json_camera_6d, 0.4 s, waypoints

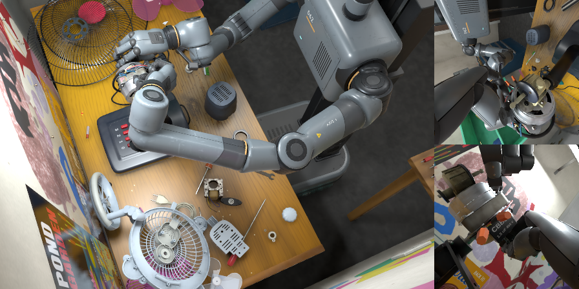R -258 -220 1149, -84 38 39, -43 0 -90, 0, tips 15 43 122, 24 49 124, 6 48 121, -14 43 56. L -179 -178 1084, -62 -41 67, -78 38 -49, 4, tips 17 -31 108, 25 -61 109, 6 -44 73, -13 -40 65. Base. Camera 1384, 4 -38 -93
{"right": {"position": [-0.258, -0.220, 1.149], "rotation": [0.342, 0.926, -0.158, -0.426, 0.003, -0.905], "gripper": 0.000, "thumb": [0.015, 0.043, 0.122], "index": [0.024, 0.049, 0.124], "middle": [0.006, 0.048, 0.121], "ring": [-0.014, 0.043, 0.056]}, "left": {"position": [-0.179, -0.178, 1.084], "rotation": [0.051, 0.829, 0.556, -0.782, 0.379, -0.494], "gripper": 0.004, "thumb": [0.017, -0.031, 0.108], "index": [0.025, -0.061, 0.109], "middle": [0.006, -0.044, 0.073], "ring": [-0.013, -0.040, 0.065]}, "base": [0.000, 0.000, 0.000]}

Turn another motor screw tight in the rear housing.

{"right": {"position": [-0.257, -0.220, 1.148], "rotation": [0.345, 0.926, -0.153, -0.422, 0.008, -0.907], "gripper": 0.000, "thumb": [0.021, 0.070, 0.108], "index": [0.022, 0.025, 0.112], "middle": [0.006, 0.040, 0.116], "ring": [-0.013, 0.043, 0.057]}, "left": {"position": [-0.179, -0.178, 1.084], "rotation": [0.060, 0.792, 0.608, -0.811, 0.394, -0.433], "gripper": 0.000, "thumb": [0.017, -0.037, 0.108], "index": [0.025, -0.056, 0.109], "middle": [0.006, -0.044, 0.075], "ring": [-0.013, -0.040, 0.066]}, "base": [0.000, 0.000, 0.000]}
